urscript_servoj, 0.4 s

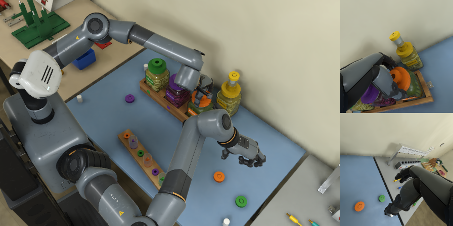R joints 131 113 -121 129 72 -85 82, 499 -420 251, -1 0 -100, 71 -70 -1, 85, tips 17 -4 124, 28 97 125, 6 98 124, -13 40 66. L joints 118 21 -102 65 -90 74 -90, 607 -106 168, 2 -2 -100, -92 -38 -1, 72, tips 17 -2 124, 28 -90 125, 6 -91 125, -13 -40 66. Torso joints 549. Base. Camera -1 -706 1207, 35 47 -81, 81 -58 1
servoj([2.2940, 1.9674, -2.1098, 2.2445, 1.2499, -1.4861, 1.4234]) # right
rq_move(29) # right
set_thumb([0.017, -0.004, 0.124]) # right
set_index([0.028, 0.097, 0.125]) # right
set_middle([0.006, 0.098, 0.124]) # right
set_ring([-0.013, 0.040, 0.066]) # right
servoj([2.0653, 0.3712, -1.7837, 1.1275, -1.5625, 1.2988, -1.5732]) # left
rq_move(65) # left
set_thumb([0.017, -0.002, 0.124]) # left
set_index([0.028, -0.090, 0.125]) # left
set_middle([0.006, -0.091, 0.125]) # left
set_ring([-0.013, -0.040, 0.066]) # left
set_torso([0.549])
set_base([0.000, 0.000, 0.0000])

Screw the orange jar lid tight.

servoj([2.2931, 1.9656, -2.1108, 2.2422, 1.2497, -1.4844, 1.4230]) # right
servoj([1.8935, 0.6278, -1.6427, 1.3127, -1.5351, 0.8900, -2.3924]) # left
rq_move(107) # left
set_thumb([0.017, -0.016, 0.124]) # left
set_index([0.027, -0.084, 0.125]) # left
set_middle([0.006, -0.086, 0.125]) # left
set_ring([-0.013, -0.040, 0.062]) # left
set_base([0.000, 0.000, 0.0006])
